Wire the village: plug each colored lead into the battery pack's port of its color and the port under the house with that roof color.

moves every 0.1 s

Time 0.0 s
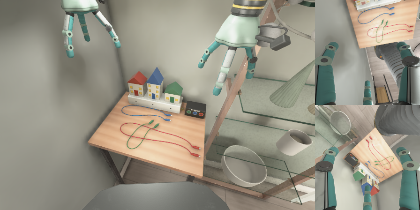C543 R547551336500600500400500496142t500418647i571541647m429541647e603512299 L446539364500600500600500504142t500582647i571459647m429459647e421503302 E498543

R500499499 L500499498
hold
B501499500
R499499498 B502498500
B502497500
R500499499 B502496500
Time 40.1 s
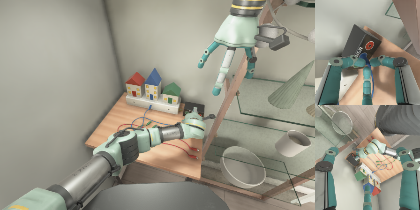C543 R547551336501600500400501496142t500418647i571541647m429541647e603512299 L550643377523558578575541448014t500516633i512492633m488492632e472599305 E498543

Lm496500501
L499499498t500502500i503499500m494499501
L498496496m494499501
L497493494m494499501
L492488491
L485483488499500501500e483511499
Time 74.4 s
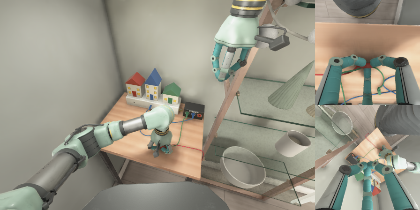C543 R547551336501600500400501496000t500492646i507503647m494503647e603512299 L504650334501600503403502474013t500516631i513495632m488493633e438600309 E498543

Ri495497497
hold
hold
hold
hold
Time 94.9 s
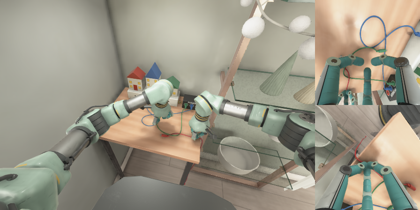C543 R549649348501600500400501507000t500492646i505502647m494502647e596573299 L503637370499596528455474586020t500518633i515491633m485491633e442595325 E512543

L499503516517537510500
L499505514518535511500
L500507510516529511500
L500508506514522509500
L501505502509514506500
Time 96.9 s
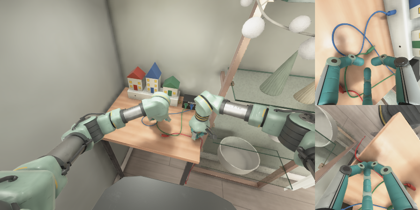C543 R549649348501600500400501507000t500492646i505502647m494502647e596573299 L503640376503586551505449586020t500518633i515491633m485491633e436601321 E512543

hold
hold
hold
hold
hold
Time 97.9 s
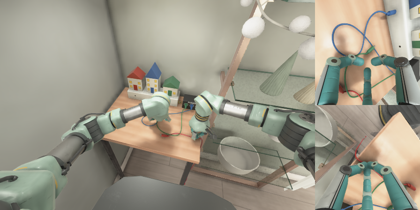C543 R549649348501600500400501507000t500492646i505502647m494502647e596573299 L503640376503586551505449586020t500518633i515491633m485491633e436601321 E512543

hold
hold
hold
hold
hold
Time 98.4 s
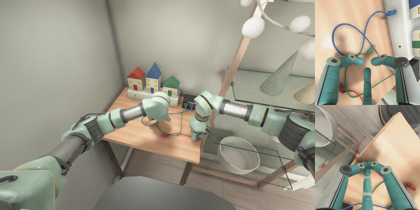C543 R549649348501600500400501507000t500492646i505502647m494502647e596573299 L503640376503586551505449586020t500518633i515491633m485491633e436601321 E512543

hold
hold
hold
hold
hold
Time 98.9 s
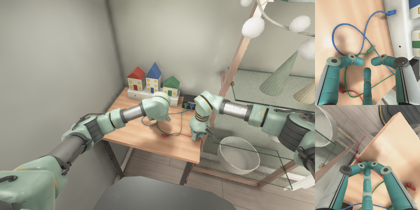C543 R549649348501600500400501507000t500492646i505502647m494502647e596573299 L503640376503586551505449586020t500518633i515491633m485491633e436601321 E512543

hold
hold
hold
hold
hold
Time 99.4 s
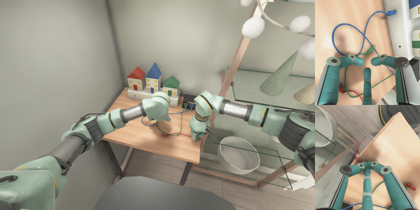C543 R549649348501600500400501507000t500492646i505502647m494502647e596573299 L503640376503586551505449586020t500518633i515491633m485491633e436601321 E512543

L499503507500499500500
L499507514500498500500
L499514521500497500500
L500518521500497500500
L499520517500497500500
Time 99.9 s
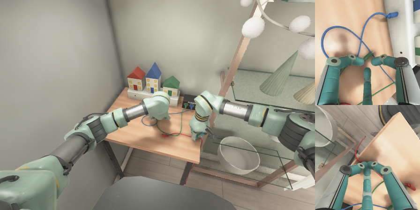C543 R549649348501600500400501507000t500492646i505502647m494502647e596573299 L503645383501586551502449586020t500518633i515491633m485491633e439601322 E512543

L500519511
L499516505501498500500
L499512501
L499508499
L500506498
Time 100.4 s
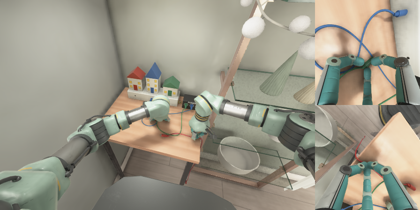C543 R549649348501600500400501507000t500492646i505502647m494502647e596573299 L503651385500586552500448586019t500518633i515492632m485491632e441603321 E512543

L500504499
L500504499
hold
Lt500495500i495501501m504501501
hold
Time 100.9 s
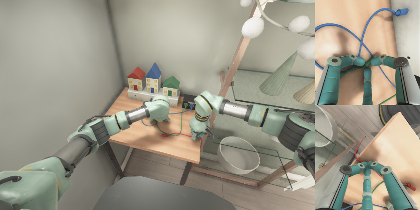C543 R549649348501600500400501507000t500492646i505502647m494502647e596574300 L503651385500586552500448586015t500516633i514494632m486493632e441603321 E512543

Lt500500499m504501501
Lt500502500i495502500m505502500
Lt500501500i499500499m501500499
Lt500497499i496500498m503501498
Lt500495498i495501496m504501496
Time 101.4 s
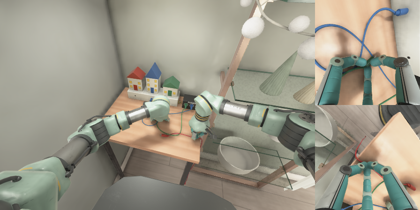C543 R549649348501600500400501507000t500492646i505502647m494502647e596574300 L503652385500586552500448586011t500516632i512495632m489494632e441603321 E512543

Li495501497m505502497
L499501499i494501497
L499499499i493502496m506503496
L499496499t500498500
L499492499
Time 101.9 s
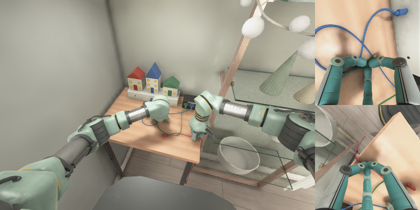C543 R549649348501600500400501507000t500492646i505502647m494502647e596573300 L503651385500586552500448586009t500512630i511495632m488495632e441603321 E512543

L499487499
L499482499
L500478499t500499500i493502496m507502496
L500477499
L500481499t500498500
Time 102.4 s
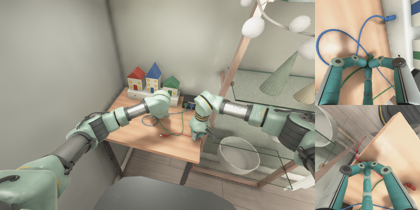C543 R549649348501600500400501507000t500492646i505502647m494502647e596573299 L503644385500586552500448586006t500511630i510495633m490496631e441600322 E512543

L499488499
Lm506501497
Li493504495
Lt500498499
hold
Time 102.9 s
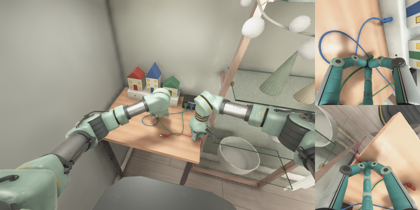C543 R549649348501600500400501507000t500492646i505502647m494502647e596573299 L503642385500586552500448586006t500511630i510495633m490496632e440599323 E512543

hold
hold
hold
hold
R499502499t500513493i481490487m519490488 L504496504500505499500t500497499i491504494m508502496
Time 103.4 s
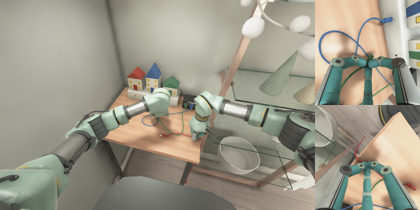C543 R549649348501600500400501507000t500492646i505502647m494502647e596573299 L503642385500586552500448586006t500511630i510495633m490496632e440599323 E512543

Rt500514492i480489486m520490487 L509494510501511498500t500494497i488506491m511504493
R499503499t500515492 L518496521506518498500i487507491m512505492
R499504499m520490486 L524501529510521498500
L525505530511518499500t500496498m513505491
L519505526509512499500i488505491
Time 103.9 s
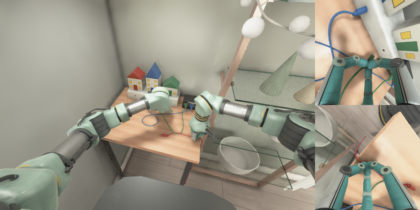C543 R549649348501600500400501507000t500493646i505502647m495502647e596574300 L511642396515580558519440578002t500508629i509497632m490497632e442597324 E512543

L511504516
Li487505491
hold
hold
hold
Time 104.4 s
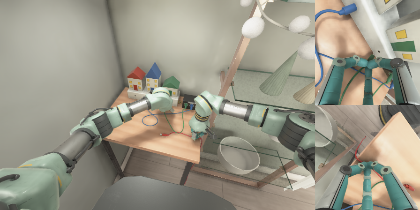C543 R549649348501600500400501507000t500493646i505502647m495502647e596574300 L513643399517578560521438575002t500508629i509497632m490497633e444597324 E512543

hold
hold
hold
hold
L500499499506500499500
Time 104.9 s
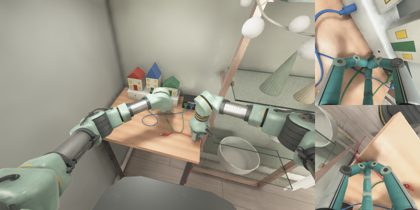C543 R549649348501600500400501507000t500493646i505502647m495502647e596574300 L513643399517578560521438575002t500508629i509497632m490497633e444597324 E512543

L500500499512500497500
L499501499517501495500
L499500499517501495500
L500499499513501496500
L500499499
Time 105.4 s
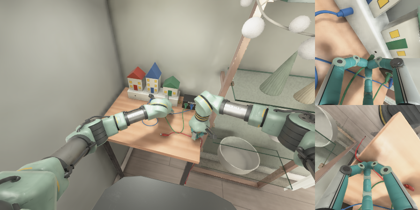C543 R549649348501600500400501507000t500493646i505502647m495502647e596574300 L514643399522563575518422560002t500508629i509497632m490497633e440603320 E512543

hold
L500499499
hold
hold
hold
hold
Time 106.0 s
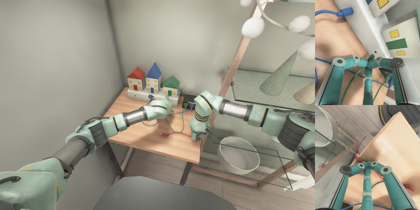C543 R549649348501600500400501507000t500493646i505502647m495502647e596574300 L514643399522562575517422559002t500508629i509497632m490497633e439604320 E512543

L500499500
hold
hold
hold
hold
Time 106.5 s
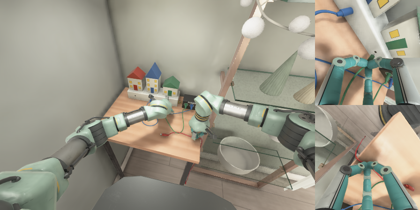C543 R549649348501600500400501507000t500493646i505502647m495502647e596574300 L514643399522562575517422559002t500508629i509497632m490497633e439604320 E512543

hold
hold
hold
hold
L501499503t500495498i486506490m514505490
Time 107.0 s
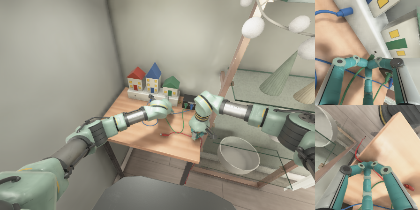C543 R549649348501600500400501507000t500493646i505502647m495502647e596574300 L514643399522562575517422559002t500508629i509497632m490497633e439604320 E512543

L502500506t500494497i486506489m515506489
L503501507501501500500
L503502505i485507488
L503502503
L503502502
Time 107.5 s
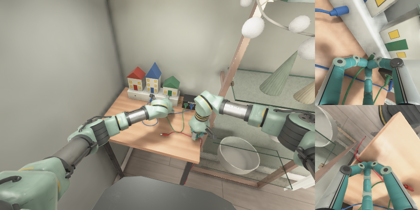C543 R549649348501600500400501507000t500493646i505502647m495502647e596574300 L515644402523561576518421559001t500507630i509497633m491497633e441603321 E512543

L503502502
L502501502
L500499502
L499497503
L499497502500499500500
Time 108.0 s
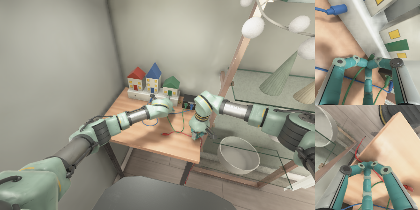C543 R549649348501600500400501507000t500493646i505502647m495502647e596574300 L516644403523561576518421559001t500507629i509497633m491497633e442603321 E512543

L499498502501499500500
L500498501502498499500
L500498502503498499500
L500498503503498499500
L500497505503498499500
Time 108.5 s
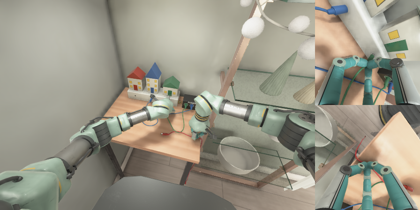C543 R549649349501600500400501507000t500493646i505502647m495502647e596574300 L516644403522559578516419557001t500507629i509497633m491497633e443604320 E512543

L500497507
L500496509
L500496512
L500495513
L500496512501500500500
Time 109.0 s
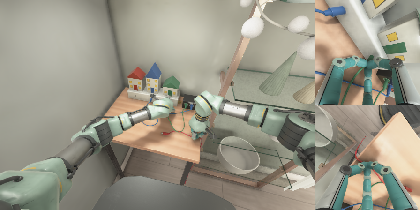C543 R549649349501600500400501507000t500493646i505502647m495502647e596574300 L516644405521558578515419557002t500506629i509496633m490496633e444604321 E512543

hold
L500497507
L499499503
L499499500
L499500497
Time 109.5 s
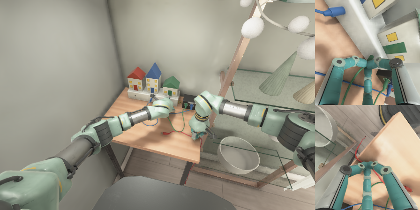C543 R549649349501600500400501507000t500493646i505502647m495502647e596574300 L516644405521558579515418556001t500506629i509496633m490496633e444604321 E512543

hold
hold
hold
Li485507488
R499503499 Lt500497498i489505491m512504491
R499502499 L499497497t500505502i499499497m502499497
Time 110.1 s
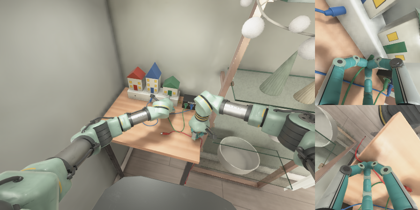C543 R549649348501600500400501507000t500493646i505502647m495502647e596574300 L516644404521558579515418556001t500507630i509497633m490497633e444604320 E512543

L498493493t500506503i503497499m498497499
L496487486498498499500t500514504i511492499m490492499
L494482478494496496500t500511502i511491500m489491500
L493482472485488490500t500508500i509492499m492494500
L493485469475481484500m497498501
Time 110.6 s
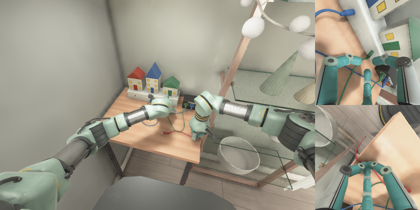C543 R549649348501600500400501507000t500493646i505502647m495502647e596573300 L514639396519564574504424565029t500521633i520488632m481489632e440605319 E512543

L494489466469474480500i500499500
L494492463468470479500i498502500
L495494461469467480500
L494497461470464482500e522511493
L495499461472462484500
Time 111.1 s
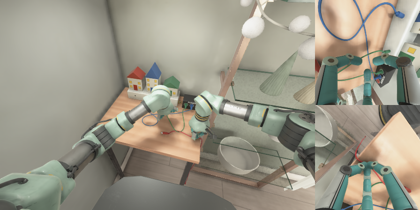C543 R549649348501600500400501507000t500493646i505502647m495502647e596573300 L511637380514587547451465580028t500522632i519489632m481489633e446608317 E512543

L496501461474461485500
L497502463477460487500
L497503466478459489500
L498504469480459492500
L499504472482459494500e499491506
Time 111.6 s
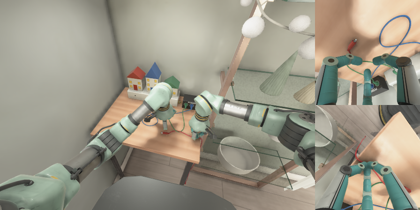C543 R549649348501600500400501507000t500493646i505502647m495502647e596573300 L510638364510597523409500543028t500522632i519489632m481489633e452612314 E512543

L500505475484457495500e492483513
L499505477484455497500e487476518
L498507480485453499500
L499507483486454501500
L500508488489459502500
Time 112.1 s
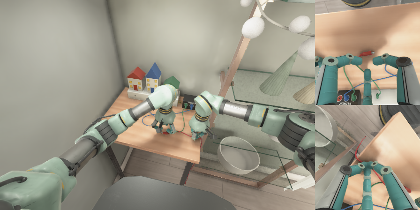C543 R549649348501600500400501507000t500493646i505502647m495502647e596574300 L510642355503600506403504477028t500522632i519489632m481489633e448604320 E512543

L500508491492468503500
L499505495495480502500
hold
hold
hold
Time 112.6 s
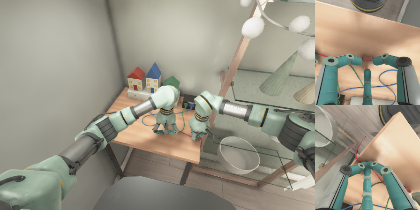C543 R549649348501600500400501507000t500493646i505502647m495502647e596574300 L510644353500600500411500454028t500522632i519489632m481489633e449601322 E512543

L500506500500503500500
L500514501500505500500
L500520500500507500500e509518488
L500519500500506500500
L500514500
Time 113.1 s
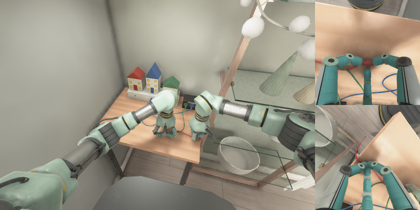C543 R549649348501600500400501507000t500493646i505502647m495502647e596574300 L510651354500600500408500461028t500522632i519489632m481489633e450606319 E512543

L499510500
hold
hold
hold
Lt500496500i497502500m504502499
Li496502500m505503499
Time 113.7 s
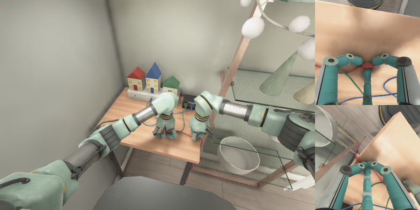C543 R549649348501600500400501507000t500493646i505502647m495502647e596574300 L510653354500600500408500462026t500521632i519490632m481489633e451608318 E512543

Lt500496501m505503500
Lt500496500i496502500m504502500
Lt500496500i496502500m504502500
Lt500501500m500501500
Lt500500499i499500499m501501499
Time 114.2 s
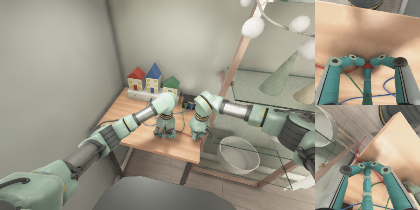C543 R549649348501600500400501507000t500493646i505502647m495502647e596574300 L510652354500600500408500461016t500516633i514492633m486492633e451608318 E512543

Lt500497497i496502497m505503496
Lt500494496i493504495m509505494
Lt500493496i492505494m509505494
Li492504495
Lt500495497
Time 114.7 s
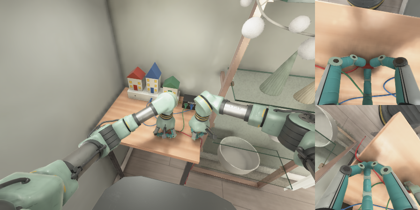C543 R549649348501600500400501507000t500493646i505502647m495502647e596574300 L510653354500600500408500461013t500515631i513494631m487493631e451608318 E512543

hold
Li493502496
Lm508505495
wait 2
R499497498 L500497499i493501496
R499493498 L498496499
R499492499 L493494501
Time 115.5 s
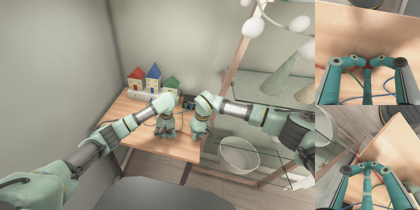C543 R549648348501600500400501507000t500493646i505502647m495502647e596573299 L510652354500600500408500461012t500514631i513495631m487493631e451608317 E512543

R499492499 L484493504
L469491509
L455490514e468497501
L445491518
L442493519500501500500
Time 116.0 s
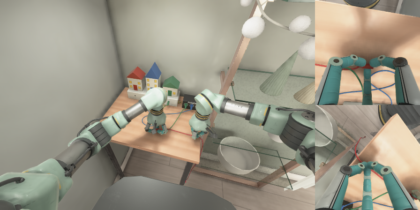C543 R548647348501600500400501507000t500493646i505502647m495502647e597572299 L496649358500600500408500462012t500514631i513495631m487492631e440606318 E512543

R500498499 L441495520500503500500m508506495
L442496521500506500500e469498495
L443497521500511500500
L444498521500517500500
L444499521500520500500i493500496
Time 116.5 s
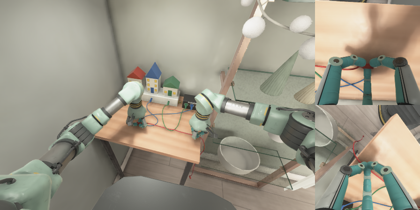C543 R549646348501600500400501507000t500493646i505502647m495502647e597572299 L471648367500600500404500473012t500514631i513495631m487492632e425604316 E512543

L445501522501522500500
L448502521501523501500e489499497
L452502520501524501500i493502495m508505495e494499498
L458503518500524501500
Rt500512494i483491489m517491489 L463504517500523500500
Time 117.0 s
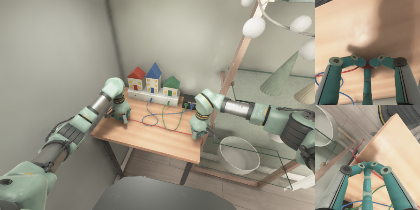C543 R549646348501600500400501507000t500493646i505502647m495502647e597572299 L449650377500600500400500507012t500514631i512495631m487492632e419604314 E512543

Rt500505497i492496495m508496495 L472505514500519500500
Rt500503498i495497497m505497497 L480504510501514500500
R500502500t500503498 L490503505t500498499i496500498m505503497
R501505500 L496501502
R501507500t500506497i491495495m509495495
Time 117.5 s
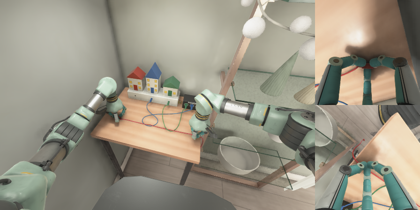C543 R549647348501600500400501507000t500491647i506503648m494502648e597573299 L441652382500600500403500525013t500515632i513495631m487492632e418602315 E512543

R501507500t500511494i484491490m515492490 L501499499
Rt500515491i479489485m520489485 Lt500497498
Rt500515492m520489486
hold
R501501499t500515492
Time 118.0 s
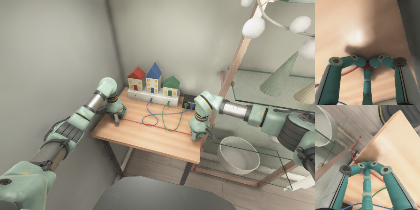C543 R549649348501600500400501507000t500492646i505502647m494502647e596574299 L441653382500600500403500525013t500514632i513495631m487492632e418602315 E512543

hold
hold
Lm505504497
L501498498
L501497498
